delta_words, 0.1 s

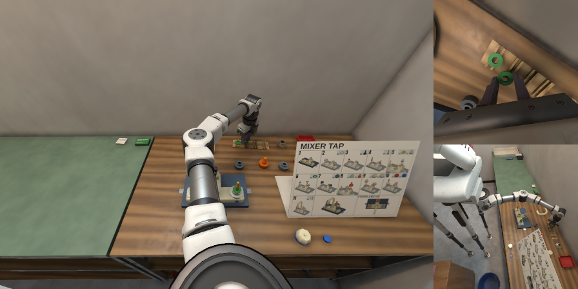R 154 596 638, -1 100 1, 74 -1 67, 31. Base. Head 11 45. Camera 1446, 0 70 71, 100 0 0

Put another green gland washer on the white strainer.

R left 27 up 20 near 39 cw 7 close 31 E501500
